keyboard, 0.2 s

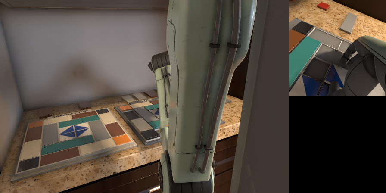R 110 326 728, -23 95 23, 90 12 41, 26, tips 23 25 130, 23 85 131, 8 54 76, -14 52 68. Base. Camera 341, -1 32 95, 100 3 0

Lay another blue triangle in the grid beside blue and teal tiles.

> a1 f2 s1 i2 l5 x1 thumb -2 -9 3 index -1 10 3
